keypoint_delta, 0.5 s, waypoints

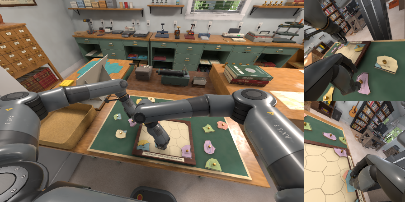R 49 536 227, 0 100 -1, 64 0 -77, 1, tips 17 37 123, 24 57 125, 6 53 124, -14 43 56. L -129 554 394, 0 100 0, -77 0 63, 27, tips 17 -25 123, 26 -69 124, 6 -68 124, -13 -40 66. Base. Camera 1441, 0 71 71, 100 0 0

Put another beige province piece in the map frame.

R474525498500501494497501504t500506498i500495498m500498499r500500500 L496509502496499504504500499t500500500i500500500m500500500r500500499 B500500500
